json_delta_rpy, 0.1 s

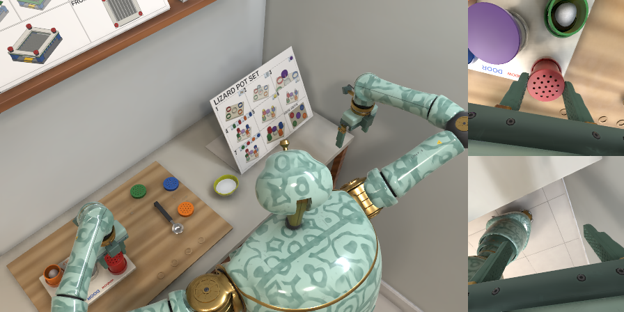R 305 -458 185, -1 1 -100, 0 -100 -1, 110. L 421 366 84, 0 0 -100, 18 -98 0, 53. Base. Camera -231 405 1199, 52 -37 -77, -58 -81 0

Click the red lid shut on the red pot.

{"left": {"position": {"x": -0.2, "y": -0.4, "z": -4.0}, "grip": 0.38}}
